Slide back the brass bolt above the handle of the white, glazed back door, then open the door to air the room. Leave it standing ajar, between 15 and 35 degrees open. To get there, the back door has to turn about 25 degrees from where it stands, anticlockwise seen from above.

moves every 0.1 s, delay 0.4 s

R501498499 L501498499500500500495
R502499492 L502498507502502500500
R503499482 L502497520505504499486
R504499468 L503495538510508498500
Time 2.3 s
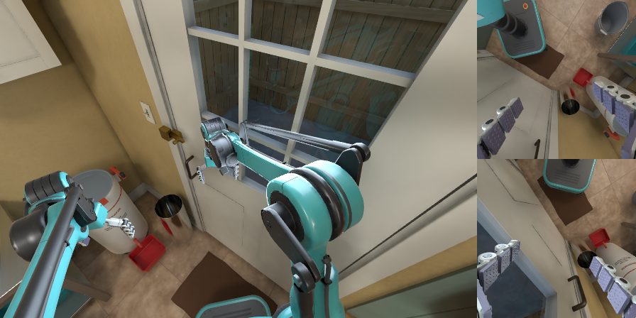C547 R482660371500600500402500482116e527559283 L405650307500600500402500482116e462551226

R505498457 L504493553514511497489
R506498449 L505492563516513496500
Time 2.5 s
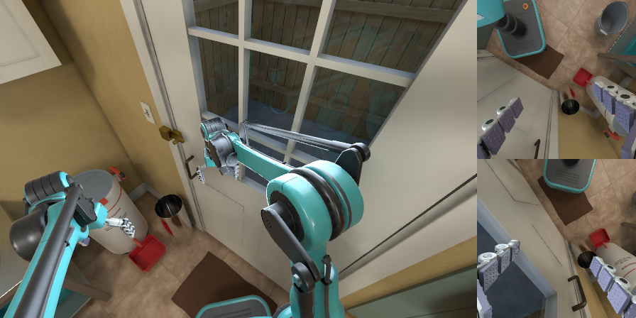C547 R482660371500600500402500482116e527559283 L405650308500600500402500483112e462551226

R507498445 L505492569517514496489
R507499444 L505491571518515496500
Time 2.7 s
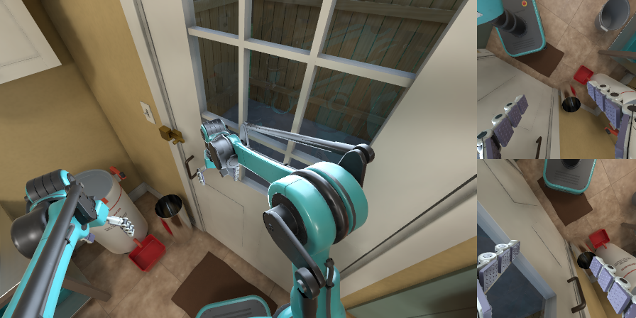C547 R483661367500600500402500482116e528557280 L405650313501600504401502486102e461551228

R507499443 L505491571519515496490
R507499444 L506491571519515496500
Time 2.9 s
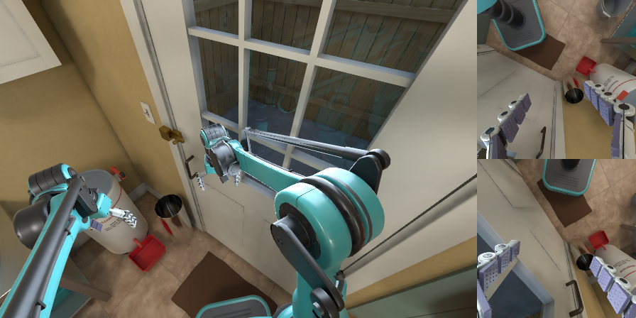C547 R484661359500600500402500482116e530555275 L406649323504599512400505493092e458551231

R507498443 L506491571519515496490
R507498444 L506491571519514496500
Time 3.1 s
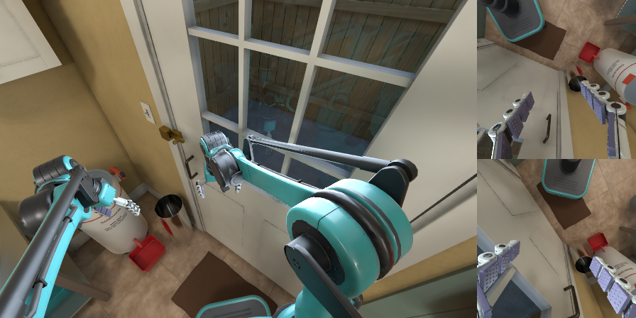C547 R485660350500600501402500482116e533553268 L406648334507598521400507502083e455551237

R507499444 L505491571519514496490
R507499444 L505491570519514496500
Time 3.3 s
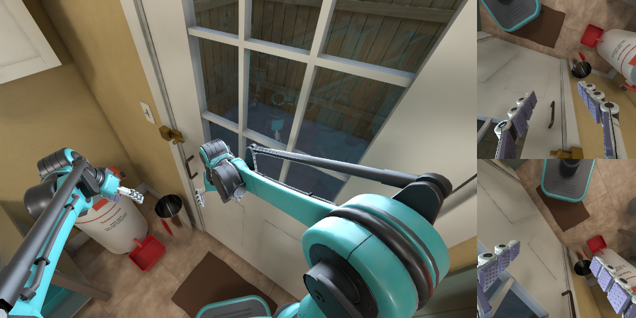C547 R486661341500600501402500482116e537551261 L407647346512595530401509511074e452551242

R507499444 L506491570519515497490
R507499444 L507492570519515497500
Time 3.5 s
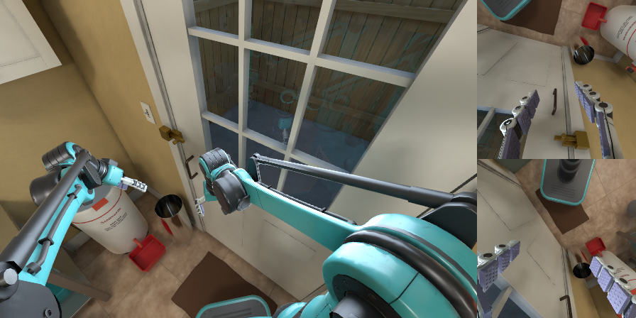C547 R487660332500600501402500482116e540551255 L408645358517591538403509521065e448552248

R507499445 L509494570518515496494
R506499452 L513500568518514496500
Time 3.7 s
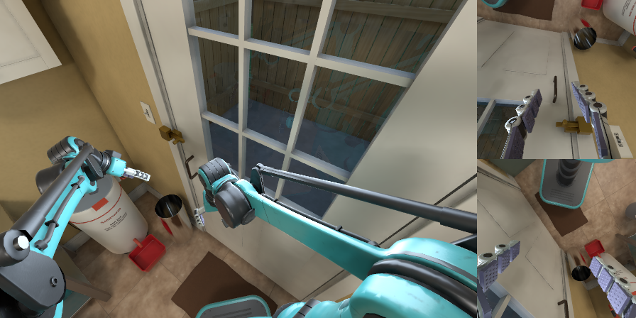C547 R488660323500600501402500482116e545551249 L408644369522586545405509529056e444554255

R505499461 L519506566517513496500
R504499474 L523512557515511497500
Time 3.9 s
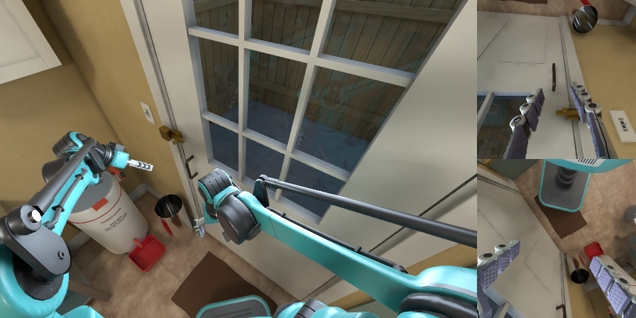C547 R489660314500600501402500482116e550551243 L409643381528581551408507538047e441556261

L524515546512509498500
L519513530509506498500
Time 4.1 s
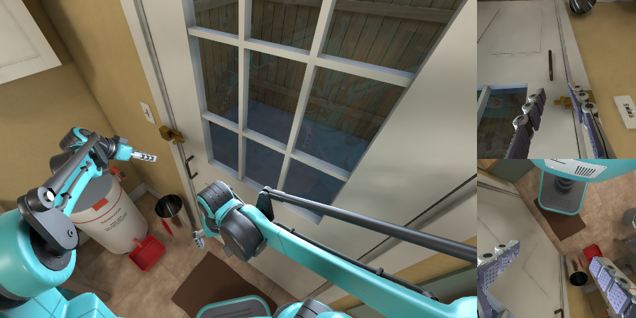C547 R490660305500600501402500482116e556552238 L411643392534575556412506546042e437560269

L512507516505503499497
hold
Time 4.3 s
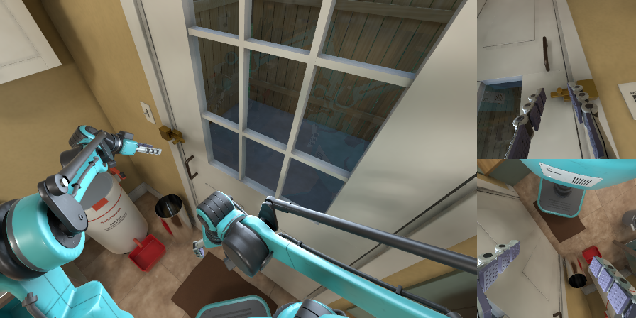C547 R490661300500600501402500482116e560553236 L414645403540570560415503553042e434564276

hold
hold
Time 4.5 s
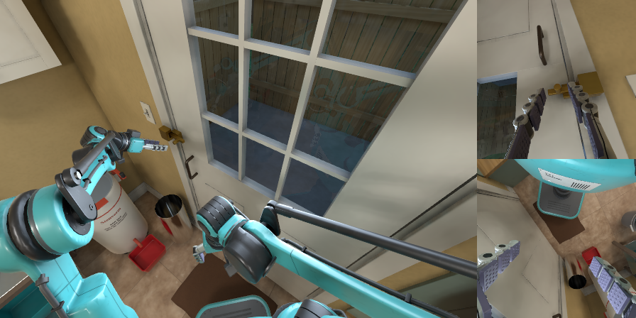C547 R490661299500600500402500482116e561554235 L418648409543566562417501556042e433567281

hold
hold
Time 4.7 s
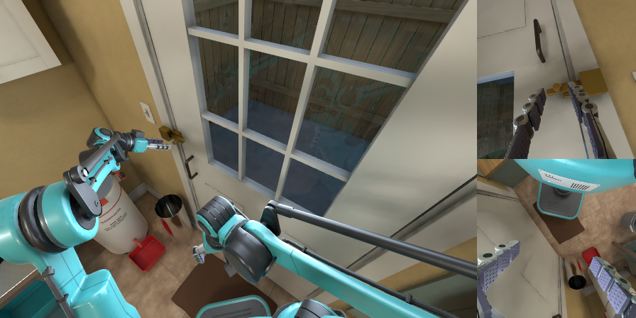C547 R490661299500600500402500482116e561554235 L419649410544564563418500557041e433568282

hold
hold
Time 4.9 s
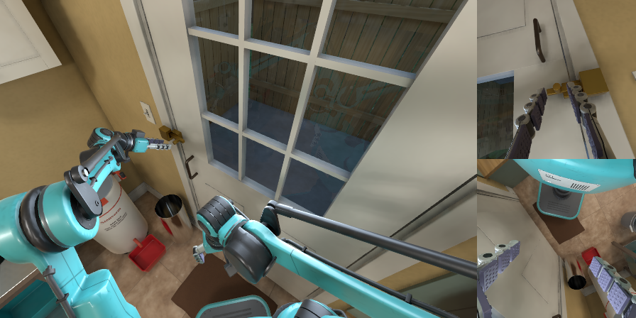C547 R490661299500600500402500482116e561554235 L419649410544564563418500557039e433568282

hold
R501498498
R501497498 L502496498
R501497497
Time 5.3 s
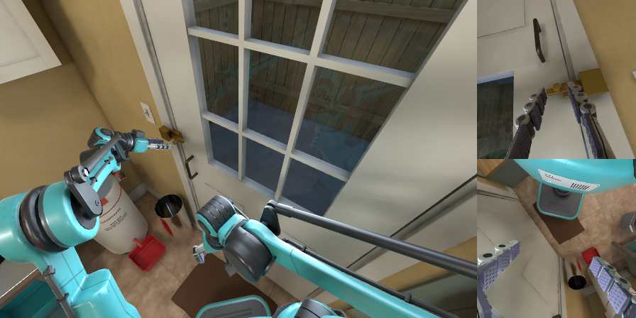C547 R490661299500600500402500482116e561554235 L419649410544564563418500557039e433568282

hold
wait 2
L507504507
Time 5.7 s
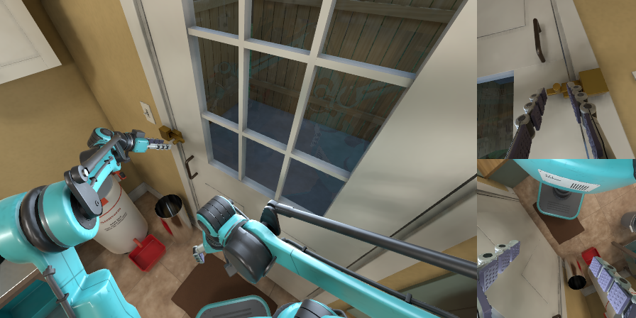C547 R490660299500600500402500482116e561554235 L419648410544564563418500557039e433568282

L513510515
L519514523
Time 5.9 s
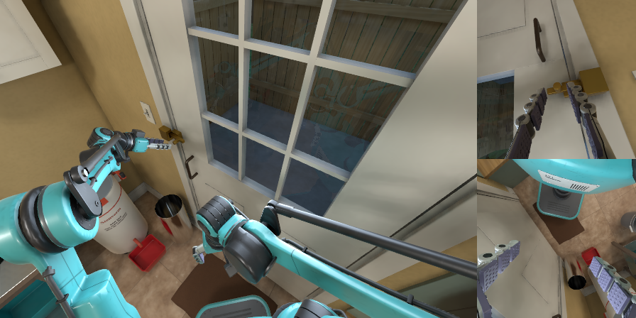C547 R490660298500600500402500482116e561554235 L419648410544564563418500557039e433568282

L520515525
L518513522
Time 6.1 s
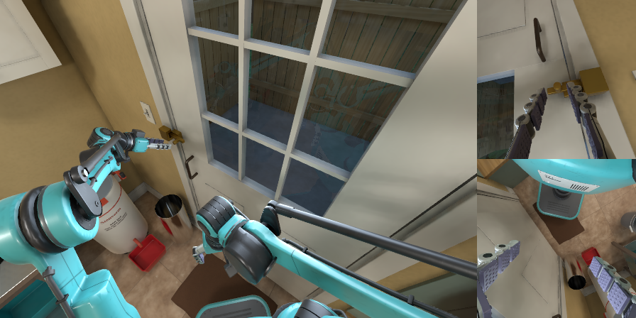C547 R490660298500600500402500482116e561554235 L419648410544564563418500557039e433568282

L515510518
L509505511
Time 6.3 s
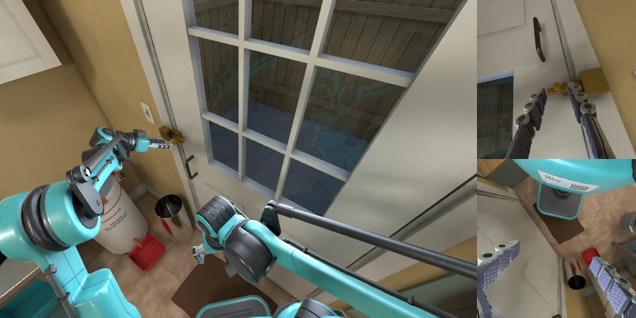C547 R490660298500600500402500482116e561554235 L421650413544564563418500557039e434570285

hold
hold
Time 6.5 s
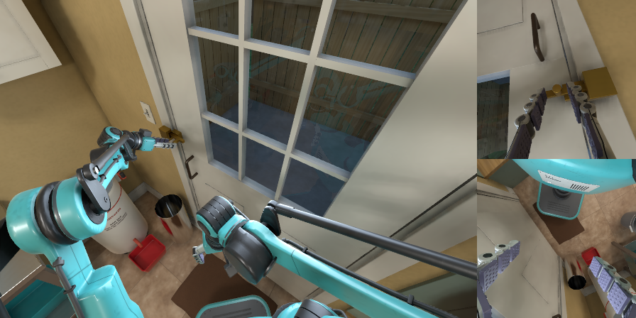C547 R490660298500600500402500482116e561554234 L424653417544564563418500557039e434572288

L501498499500500500461
hold
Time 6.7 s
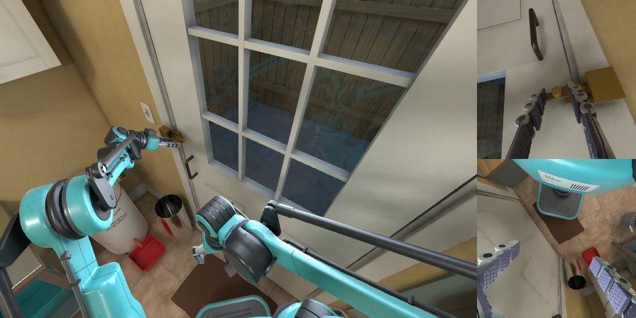C547 R490660298500600500402500482116e561554234 L426655420544564563418500557039e434574290

hold
hold
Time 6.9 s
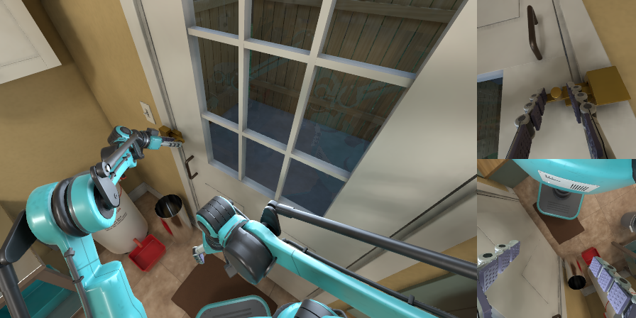C547 R490660298500600500402500482116e561554234 L427655421544564563418500557039e434574291

hold
hold
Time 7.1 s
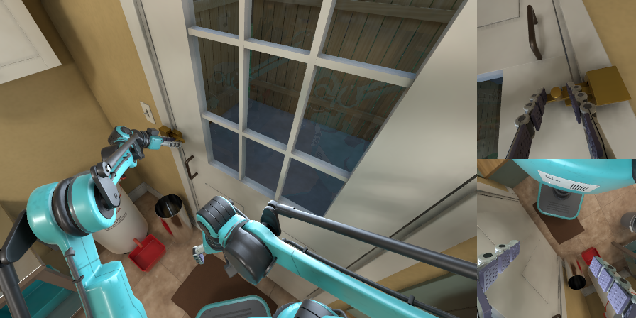C547 R490660298500600500402500482116e561554234 L427655421544564563418500557033e434574291

hold
hold
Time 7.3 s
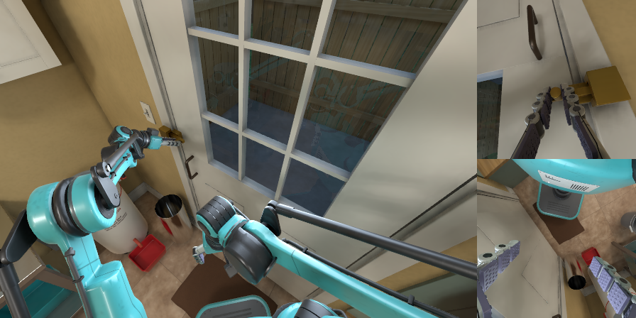C547 R490660298500600500402500482116e561554234 L427655421544564563418500557017e434574291

L508499494
L514499490
L522499484
L528499481
L530498479
L530498479
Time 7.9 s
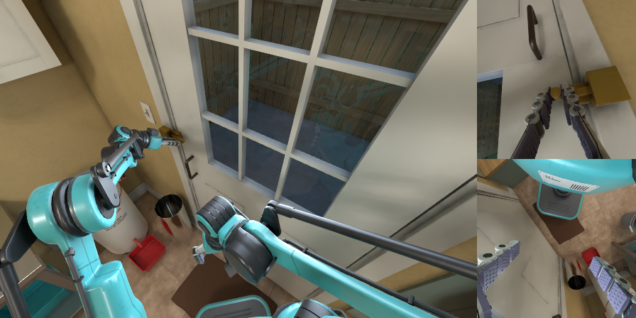C547 R490660298500600500402500482116e562554234 L427655421544564563418500557017e435573290

L528498481
L524498484500501500500
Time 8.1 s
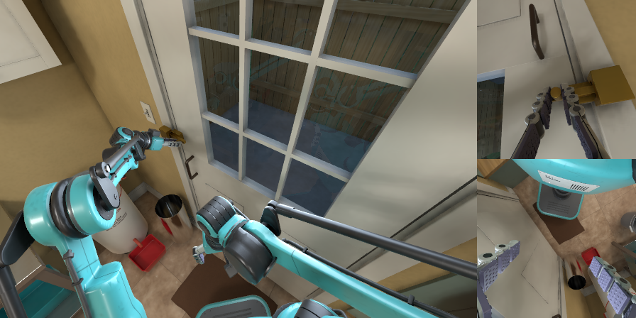C547 R491660298500600500402500482116e562554234 L431655419543564563417500556017e437571288

L517498488
hold
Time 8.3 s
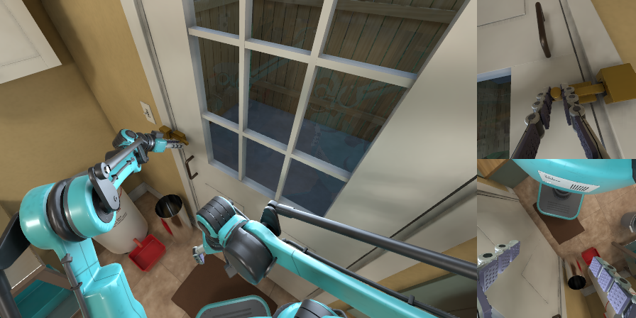C547 R491660298500600500402500482116e562554234 L435655416543564564417500556017e439569285

L510498494
hold
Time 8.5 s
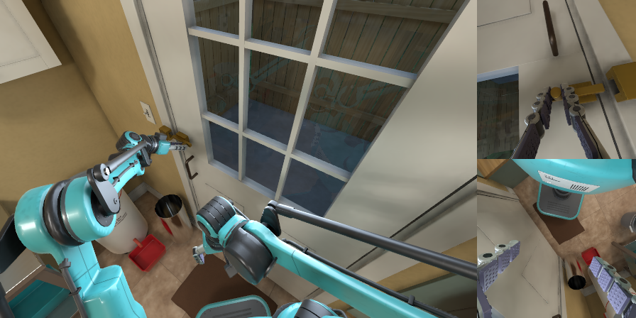C547 R491660298500600500402500482116e562554234 L438655413543564563417500556017e440567284

hold
L509498495499502500535
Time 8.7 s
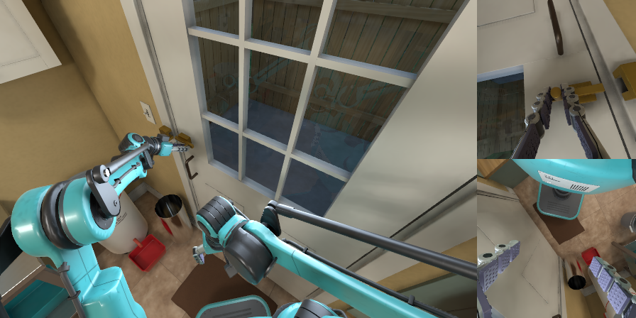C547 R491660298500600500402500482116e562554234 L440655412542564564417499556018e441567282

L507499495
L497504493
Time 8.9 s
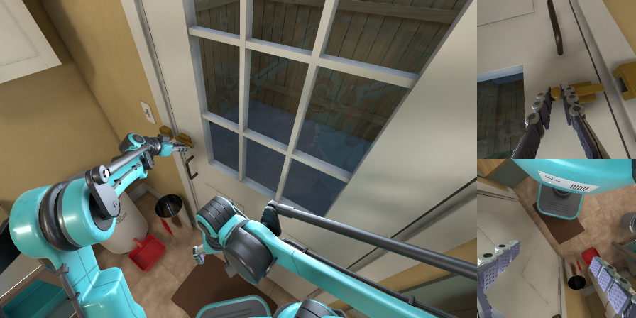C547 R491660298500600500402500482116e563554233 L440655412542564564417499556017e442566282

L481509493
L467513495
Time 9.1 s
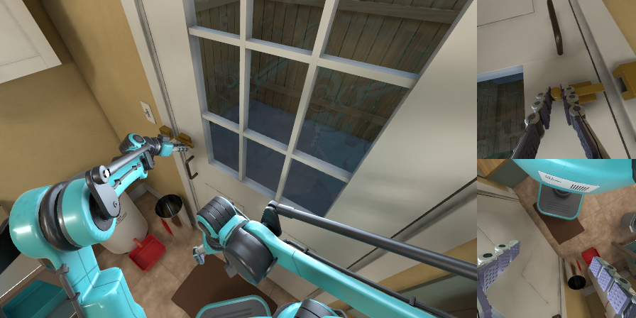C547 R491660298500600500402500482116e563554233 L440655412542564564417499555017e442566282

R498499501 L465514495500500499500
L475509495
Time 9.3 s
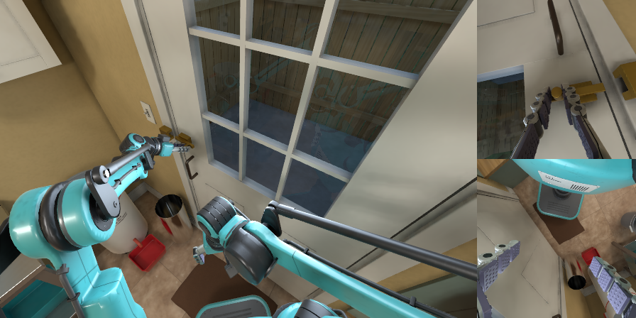C547 R491660298500600500402500482116e562554234 L441655411543564563417499556037e441566283

L487504496
L498499497
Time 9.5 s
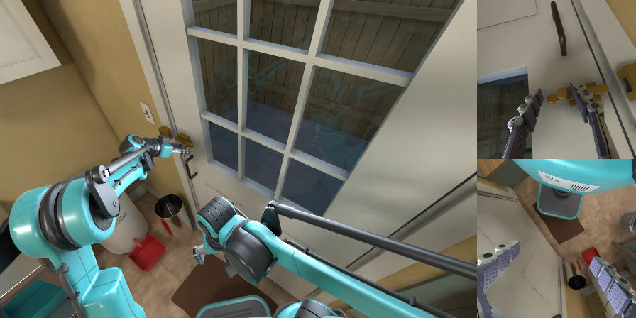C547 R490660298500600500402500482116e560554235 L437657411543565563418499557053e438568284

hold
hold
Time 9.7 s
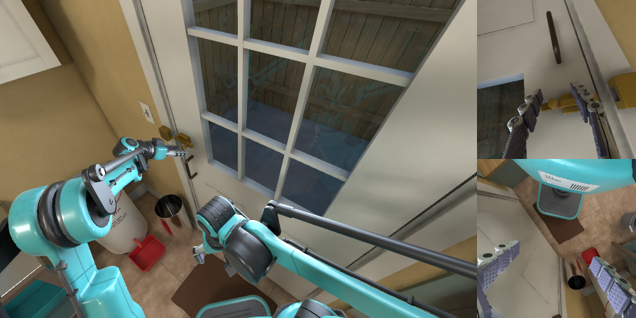C547 R490660298500600500402500482116e561554234 L432660410544564563418500557053e436569285

L501498500
hold
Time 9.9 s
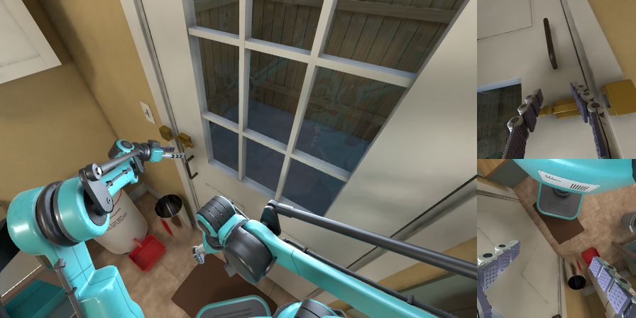C547 R490660298500600500402500482116e562554234 L429661409544564563418500557053e436569285

hold
L501498500
